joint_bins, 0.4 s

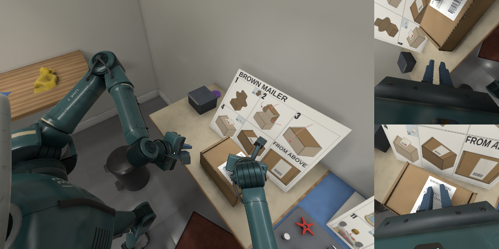R joints 74 33 -71 96 -118 67 24, 581 -61 938, 50 36 -79, 60 -80 1, 18. L joints 110 25 -105 129 -119 91 36, 431 75 975, 68 11 -73, -68 -30 -67, 14. Torso joints 336. Base. Camera 279 -202 1502, 32 55 -77, 83 -55 -5

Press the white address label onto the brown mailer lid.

130 129 129 130 129 131 130 42 128 128 128 128 127 128 128 33 128 128 128 128
